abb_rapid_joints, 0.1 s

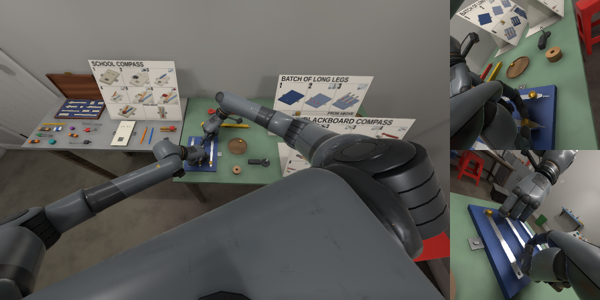R joints 33 34 -38 70 93 -71 -83, 542 -135 21, -2 14 -99, -14 98 14, 0, tips 35 77 94, 30 110 120, 6 40 65, -13 38 59. L joints 41 40 -81 104 47 -36 0, 433 -34 23, 1 1 -100, -22 98 1, 3, tips 17 -32 107, 25 -58 108, 6 -44 67, -13 -40 59. Torso joints 739. Base. Head -24 61. Camera 109 -25 696, 44 -19 -88, -40 -92 0
T_ROB_R: MoveAbsJ [33.0,33.9,-38.5,70.3,92.6,-71.0,-83.0], vmax, fine, tool0;
T_ROB_R: g_MoveTo 0.0;
T_ROB_R: Set_thumb [35.0,77.2,94.1];
T_ROB_R: Set_index [29.5,109.7,120.2];
T_ROB_R: Set_middle [5.6,40.2,64.9];
T_ROB_R: Set_ring [-13.0,37.8,59.5];
T_ROB_L: MoveAbsJ [41.4,39.7,-80.6,104.0,47.3,-36.4,0.2], vmax, fine, tool0;
T_ROB_L: g_MoveTo 2.5;
T_ROB_L: Set_thumb [17.4,-31.9,107.1];
T_ROB_L: Set_index [24.9,-57.9,108.4];
T_ROB_L: Set_middle [5.6,-44.0,66.9];
T_ROB_L: Set_ring [-13.3,-40.5,59.3];
Set_torso [739.4];
Set_base [0.0,0.0,0.0];
Set_head [-23.7,61.5];

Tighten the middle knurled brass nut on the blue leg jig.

T_ROB_R: MoveAbsJ [33.1,33.8,-38.8,70.2,92.2,-70.8,-82.9], vmax, fine, tool0;
T_ROB_R: Set_thumb [35.0,77.0,94.3];
T_ROB_R: Set_index [29.5,107.3,121.6];
T_ROB_R: Set_middle [5.6,39.6,65.0];
T_ROB_R: Set_ring [-12.8,37.8,59.4];
T_ROB_L: MoveAbsJ [51.7,38.6,-85.3,99.6,74.6,-35.5,-28.4], vmax, fine, tool0;
T_ROB_L: g_MoveTo 0.0;
T_ROB_L: Set_thumb [18.2,-37.3,105.5];
T_ROB_L: Set_index [24.4,-52.4,105.9];
T_ROB_L: Set_middle [5.6,-43.9,64.8];
T_ROB_L: Set_ring [-13.2,-41.4,57.6];
Set_base [0.1,0.0,0.0];
